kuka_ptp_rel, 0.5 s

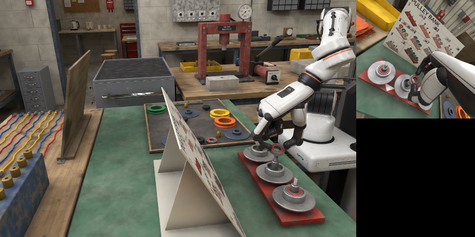R joints -55 10 94 -55 70 52, 484 434 115, 0 -1 -100, 100 -3 0, 19, tips 24 39 155, 25 94 156, 9 64 89, -14 61 80, -31 59 72. Torso joints 347. Base. Camera 854 1090 501, -12 -92 -37, -99 14 -3

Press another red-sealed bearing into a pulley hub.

PTP_REL {A1 3.98, A2 -6.78, A3 4.94, A4 1.94, A5 -0.92, A6 -4.61}
GRIP(3.9)
